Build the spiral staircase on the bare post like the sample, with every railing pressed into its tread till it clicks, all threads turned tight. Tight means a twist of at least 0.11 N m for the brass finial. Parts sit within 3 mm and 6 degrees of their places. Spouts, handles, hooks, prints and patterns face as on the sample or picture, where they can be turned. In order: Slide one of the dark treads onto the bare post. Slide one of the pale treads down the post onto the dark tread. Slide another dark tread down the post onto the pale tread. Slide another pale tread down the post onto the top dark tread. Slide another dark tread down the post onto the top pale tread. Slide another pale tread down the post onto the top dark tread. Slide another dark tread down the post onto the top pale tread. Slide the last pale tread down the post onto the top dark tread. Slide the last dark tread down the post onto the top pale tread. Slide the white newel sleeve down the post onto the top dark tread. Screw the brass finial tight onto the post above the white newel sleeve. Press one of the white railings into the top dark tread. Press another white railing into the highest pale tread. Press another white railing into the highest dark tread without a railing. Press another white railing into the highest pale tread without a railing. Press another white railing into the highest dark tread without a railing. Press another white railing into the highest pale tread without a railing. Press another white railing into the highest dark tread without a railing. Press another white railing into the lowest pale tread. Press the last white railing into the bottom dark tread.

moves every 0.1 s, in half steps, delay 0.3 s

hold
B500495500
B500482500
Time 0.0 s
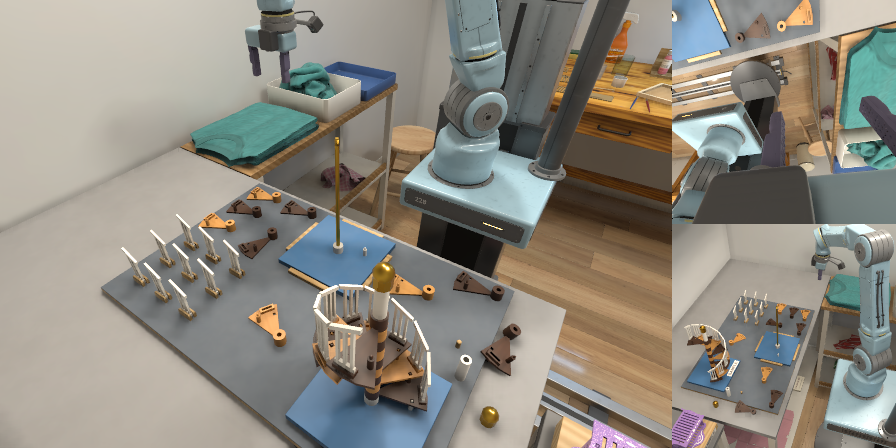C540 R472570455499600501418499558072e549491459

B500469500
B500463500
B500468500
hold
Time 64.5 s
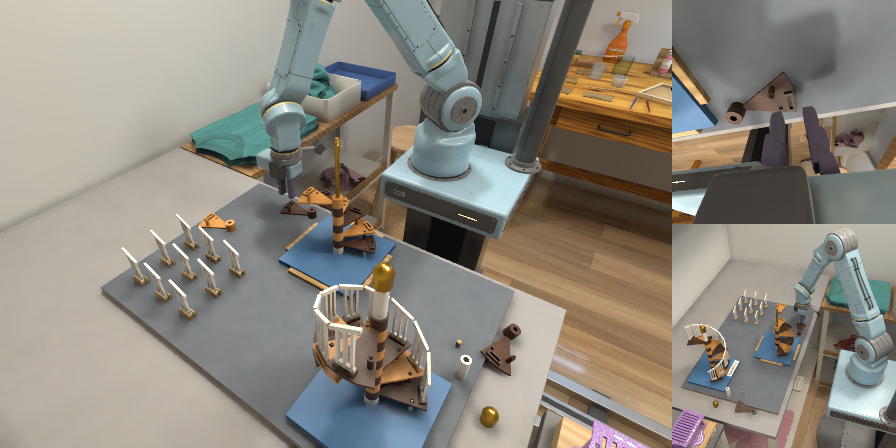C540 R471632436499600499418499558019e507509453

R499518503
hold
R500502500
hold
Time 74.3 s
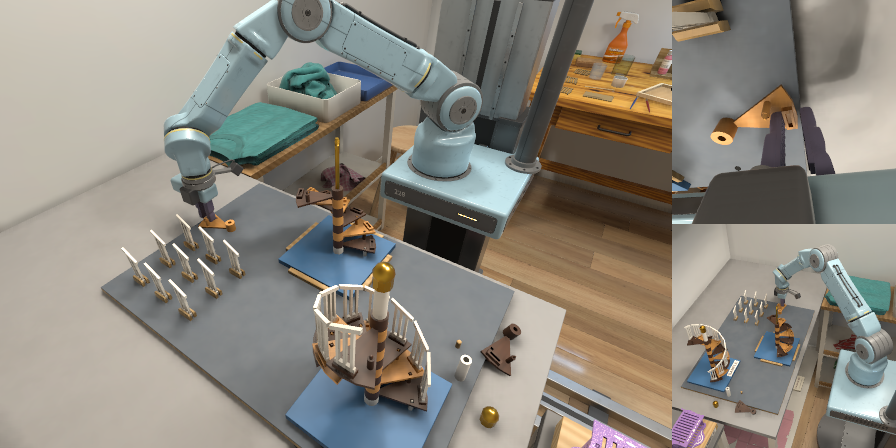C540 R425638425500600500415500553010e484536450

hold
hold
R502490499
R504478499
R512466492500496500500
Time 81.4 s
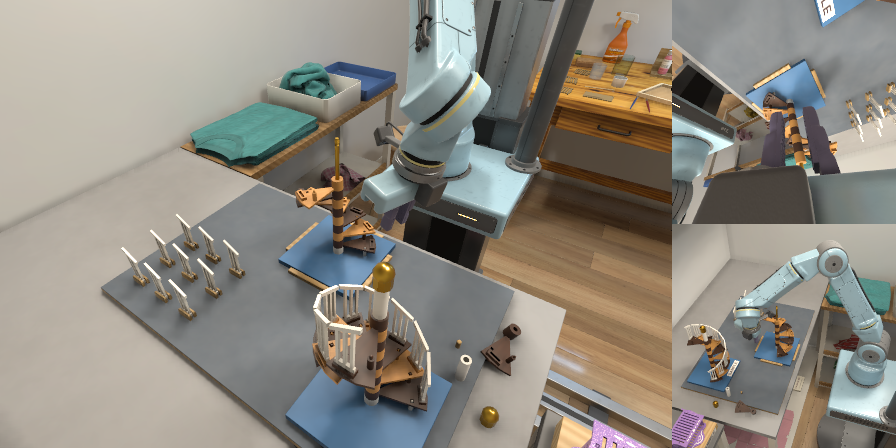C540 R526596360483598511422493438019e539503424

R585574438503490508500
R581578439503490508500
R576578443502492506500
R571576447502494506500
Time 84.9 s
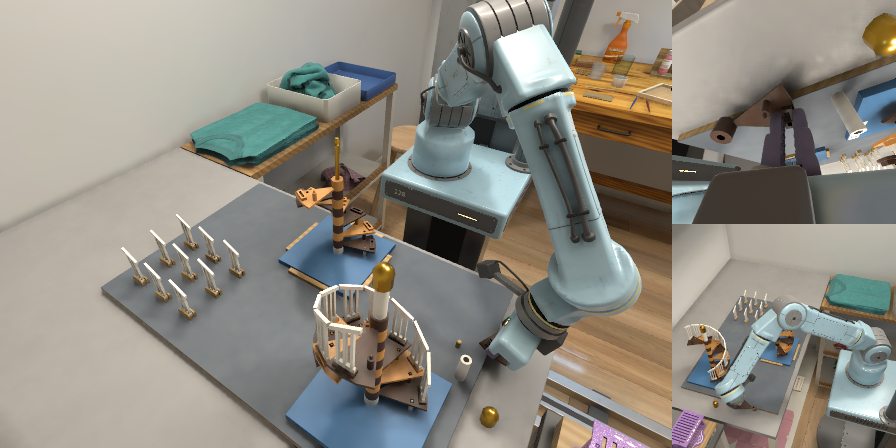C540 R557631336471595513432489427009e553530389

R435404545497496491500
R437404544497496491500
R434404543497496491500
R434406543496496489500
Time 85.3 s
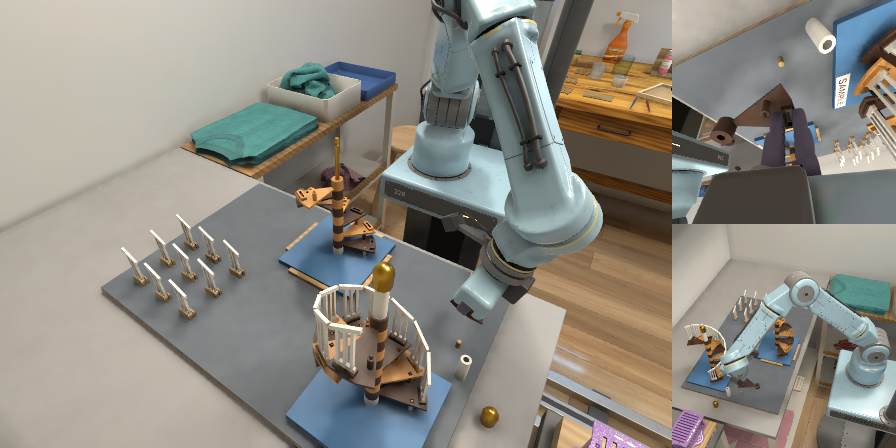C540 R544612345476597509434491425009e544515405

R431406546496496489500e476456586
R429412547496496489500e481462582
R427418547496494489500e487468576
R422422551496494489500e490472571
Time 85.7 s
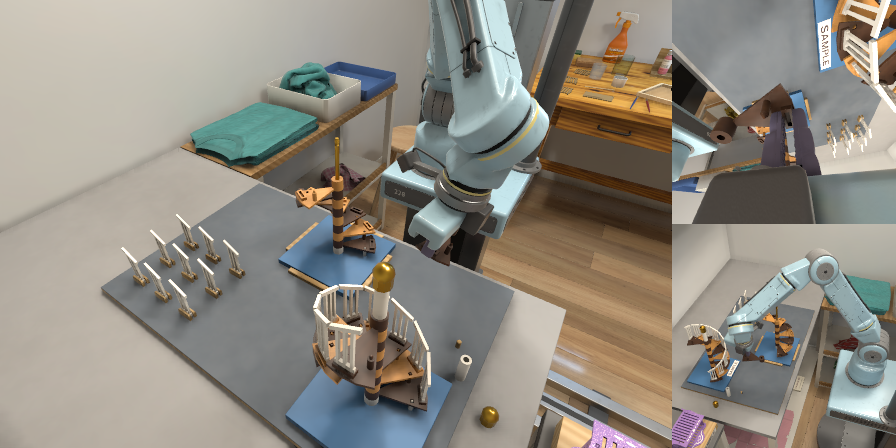C540 R529591354483598505436493423009e539503424

R418428557496496489500e490478565
R412442559496496489500
R410454559496494489500
R413468556497494491500
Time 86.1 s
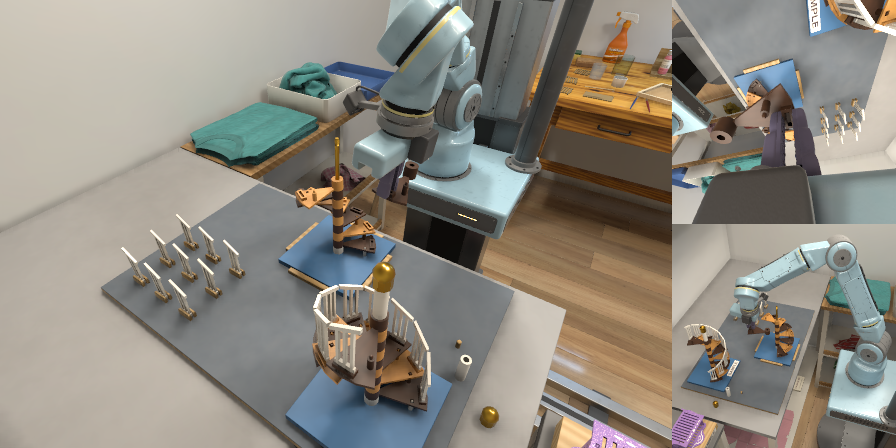C540 R512574366491600502439496421009e536497440

R424482551499496492500
R446496535
R467504521499500498500
R486504509
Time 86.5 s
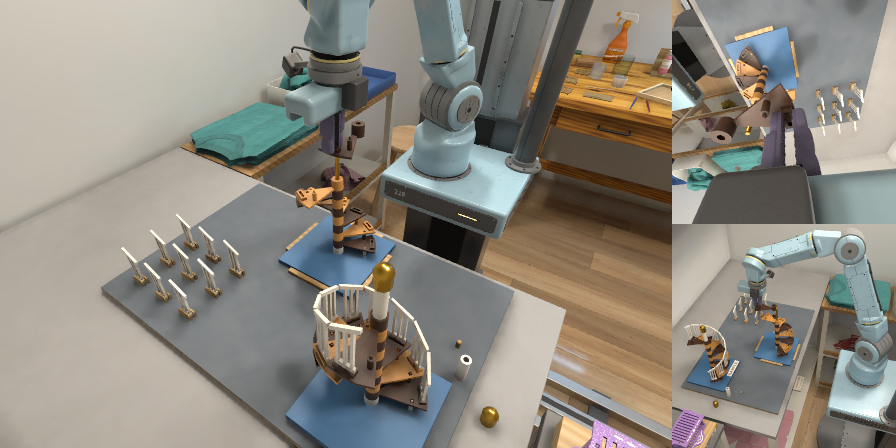C540 R493566378498600499441499419009e532496448

hold
hold
hold
R500512500
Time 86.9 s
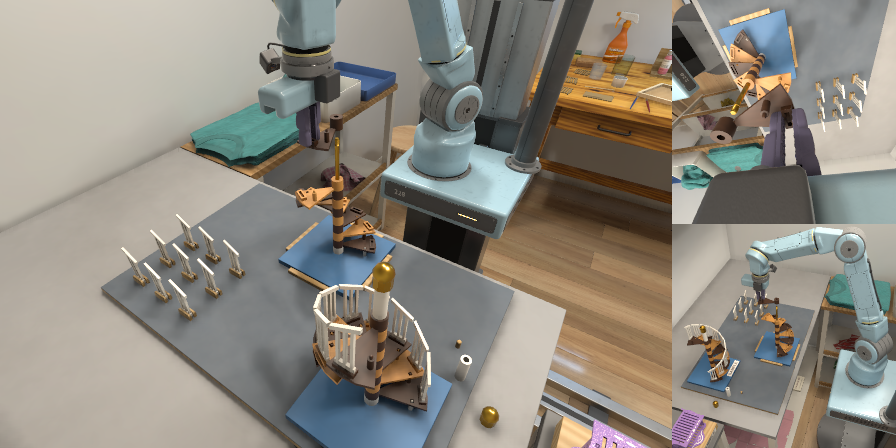C540 R489567381499600499441499419009e531496449

R502524499
R502526499
R500522500
R500512500
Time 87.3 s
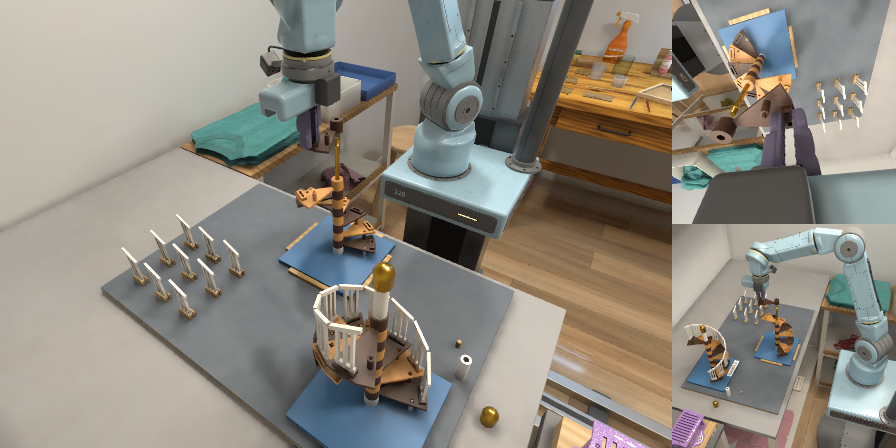C540 R489569381499600499441499419009e530496449

R500506500
R500500500
hold
R500502500
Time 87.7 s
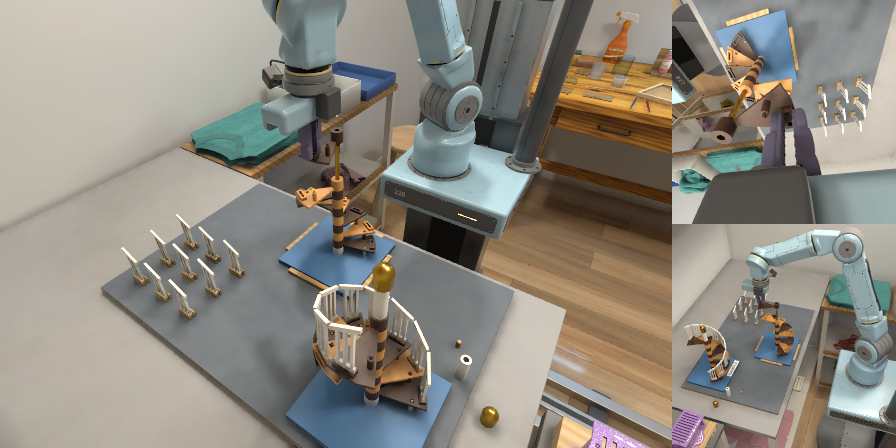C540 R489573381499600499441499419009e529497448

R500512500
R500528500
R500550500
R500568500
R500564500
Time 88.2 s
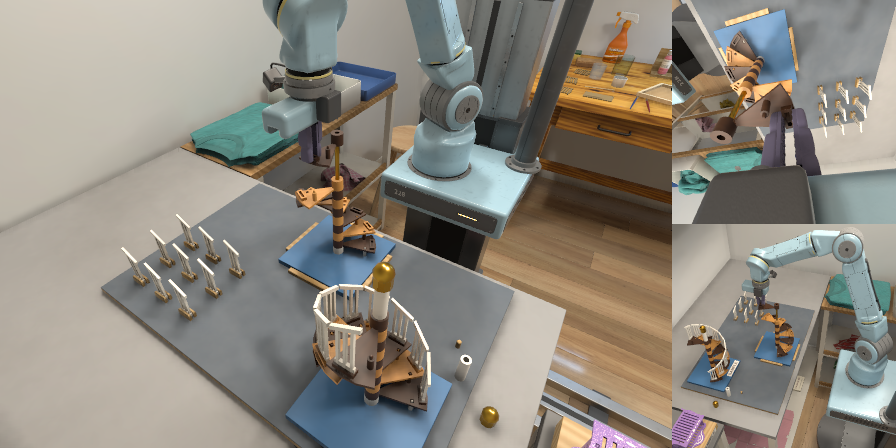C540 R489575381499600499441499419009e529497448

R500548500
R500530500
R500520500
R500510500
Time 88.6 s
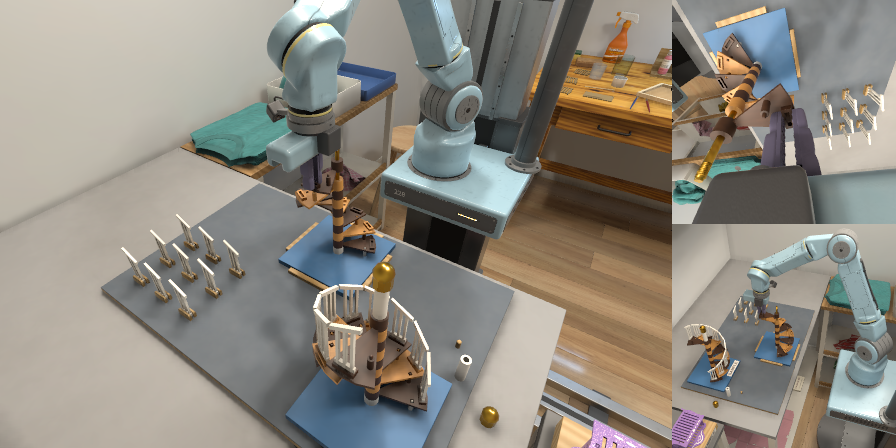C540 R489588381499600499441499419009e524500445

hold
hold
R500500500500498500510
hold
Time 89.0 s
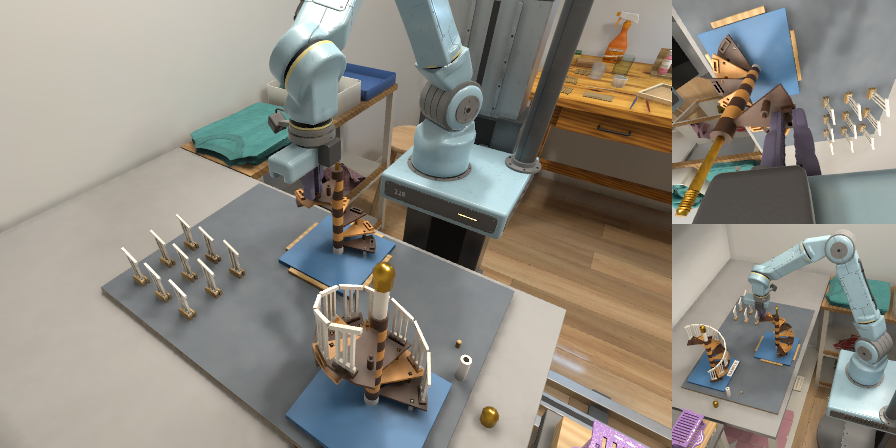C540 R489591381499600499441499419009e523501445

hold
hold
hold
hold
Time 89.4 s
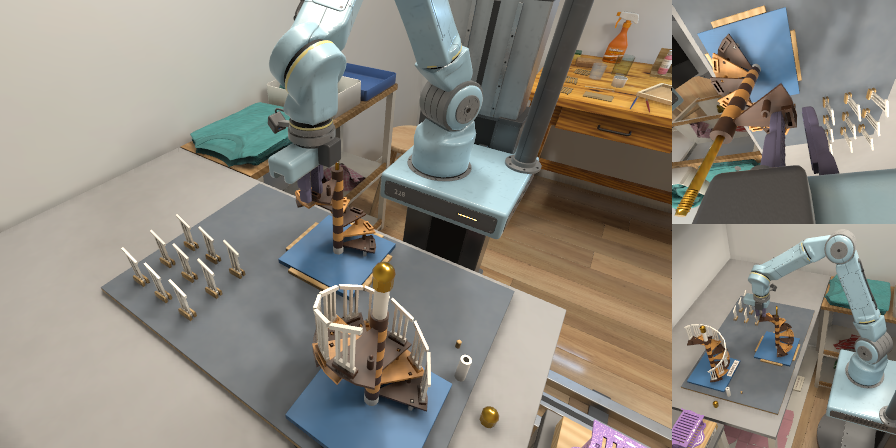C540 R489591381500600499442499419019e523501445

R500488500
R503474501500500500510
R509462497
R518456490
R534466474500496500500
R551486458500494500500
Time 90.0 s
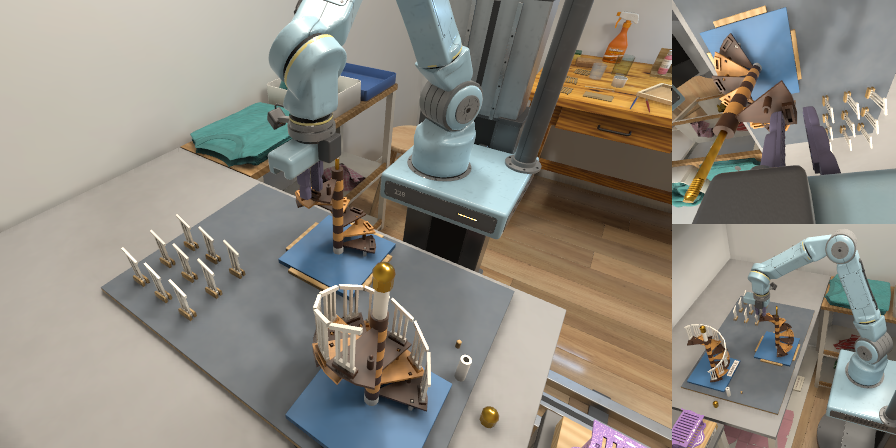C540 R490587381500600499442499419026e526499446

R567510442500492500500
R580530431500490500500
R583548426500488500500e494524445
R581556427500488500500e492530437
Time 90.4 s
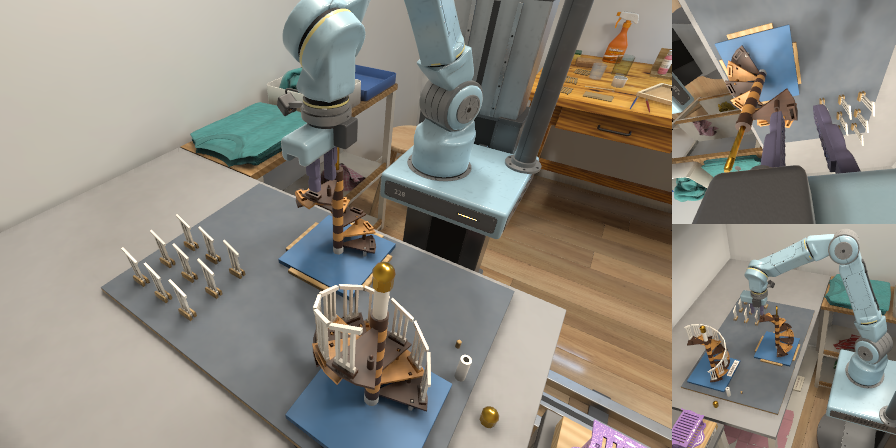C540 R498582374499600499444499417029e529499442

R578562430500488500500
R576566430500488500500
R573570429500490500500
R572572430498490501500
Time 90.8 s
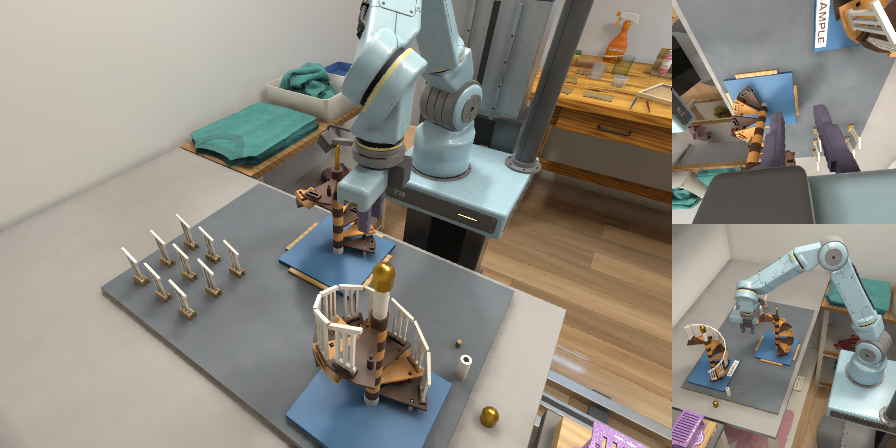C540 R516592358500600499452499412029e528505429

R570572430498490501500
R566572432500490500500
R557566437499490498500
R547558446497492499500
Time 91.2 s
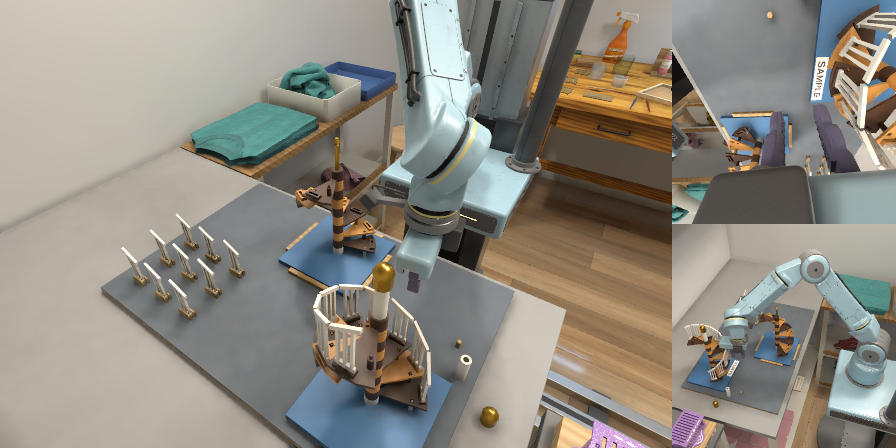C540 R532608343500600499459499409029e530516411

R532540464498496501500
R518526479
R505512490
hold
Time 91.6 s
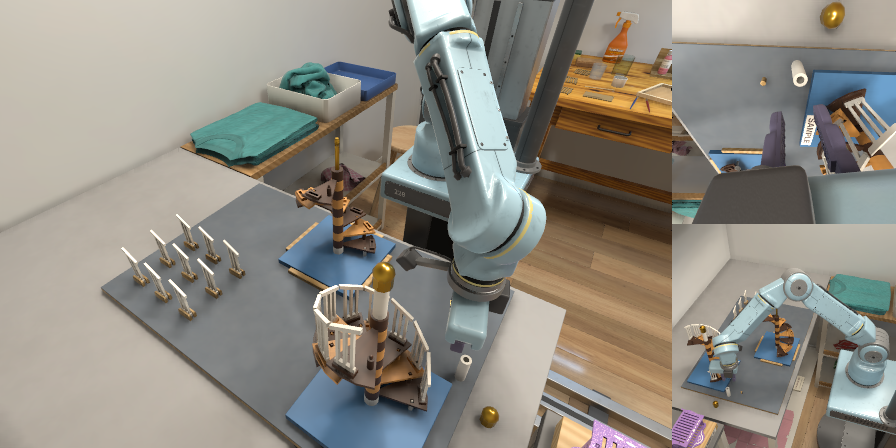C540 R544621331501600499465499406029e534526398

hold
hold
R500508500
R500518500
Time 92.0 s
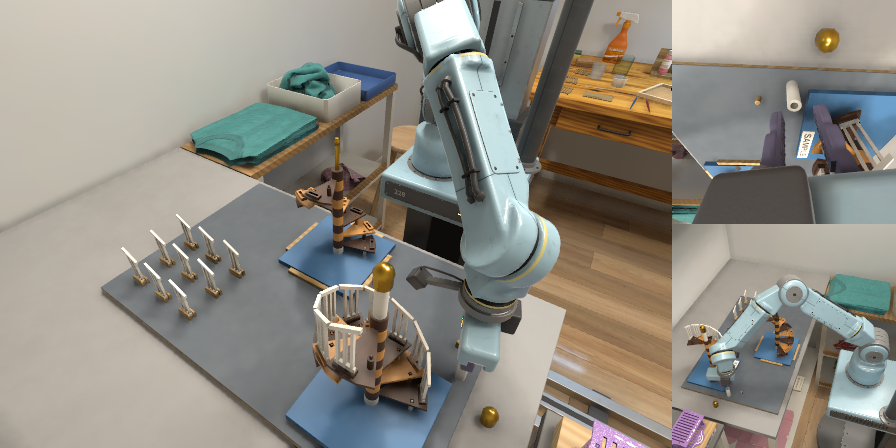C540 R545624329500600499465499406029e535528397

R499528498
R499530498
R499524496
R499516496
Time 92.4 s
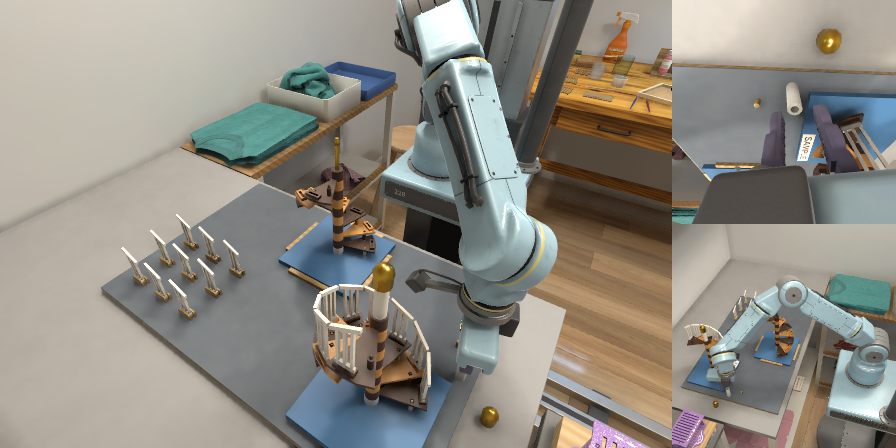C540 R545627328500600499465499406029e534530396

R499510498
hold
R500500500500498500500
R500498500500498500471
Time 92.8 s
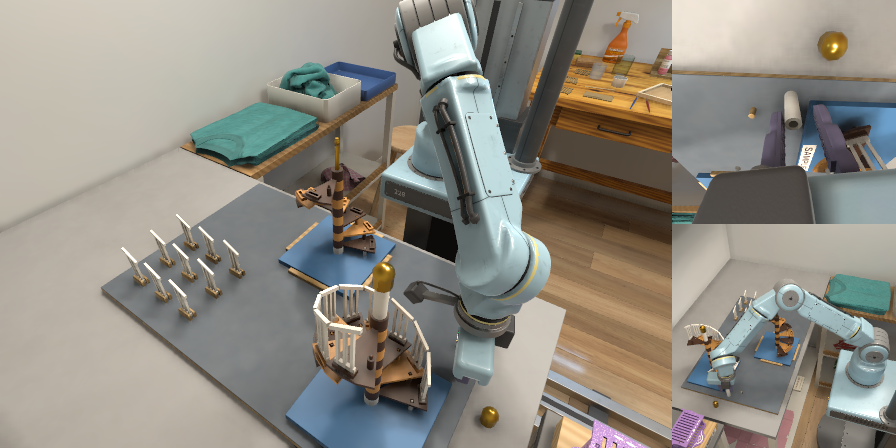C540 R545631328500600499465499406029e534532394

hold
hold
hold
hold
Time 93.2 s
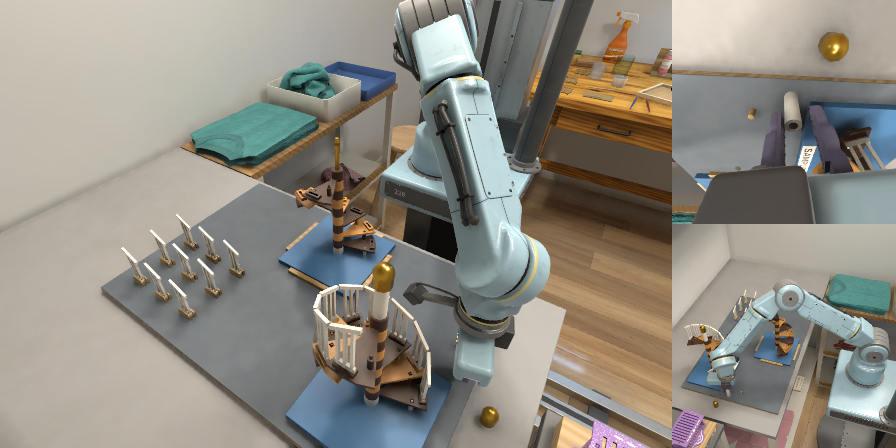C540 R545631328500600499466499406015e534532394

hold
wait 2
R499488498
R500474500
R496466508500502500500
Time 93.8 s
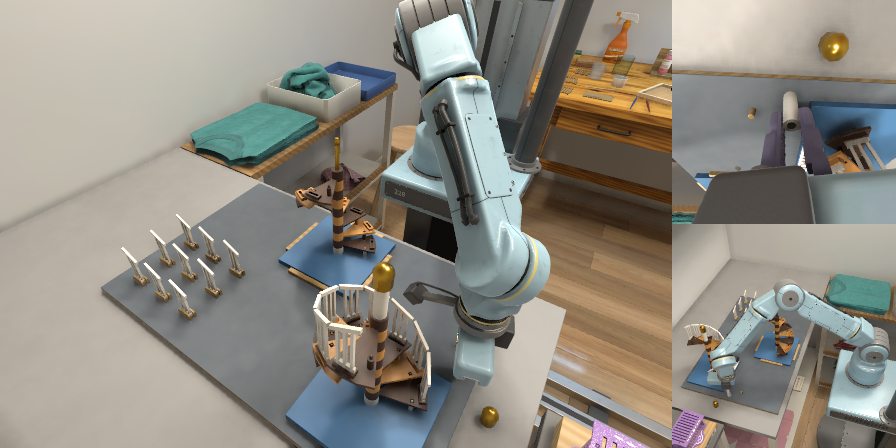C540 R545631328500600499466499406015e534532394

R489464518500504500500
R476450535502508499500
R466434551502514499500
R459416560500518500500
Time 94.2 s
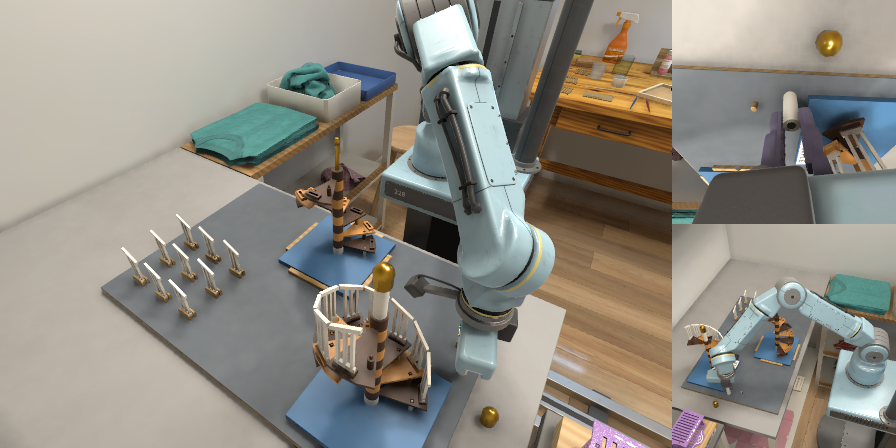C540 R544625329500600499465499406015e534528397

R456408565500520500500
R457404567502522499500
R457404567502522499500
R457404567502524499500
